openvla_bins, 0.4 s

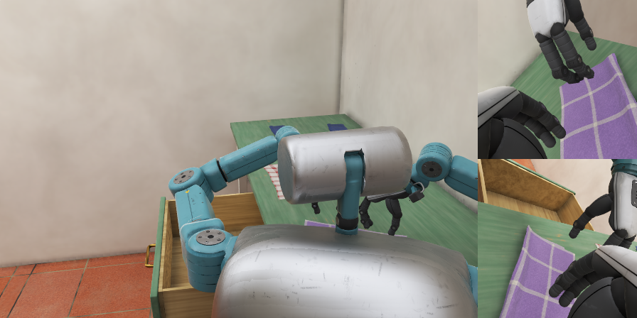R 349 168 1063, 5 93 37, -73 -22 65, 46, tips 15 16 124, 21 77 125, 4 77 125. L 243 134 1156, 4 93 37, -100 5 -2, 46, tips 15 -17 124, 21 -77 126, 4 -77 125. Base. Camera 1451, -4 -93 -37

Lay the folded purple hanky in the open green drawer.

98 142 142 125 84 111 122 128 128 128 128 128 128 128 128 128 164 141 136 131 178 149 122 128 128 128 128 128 128 128 128 128 128 128 128
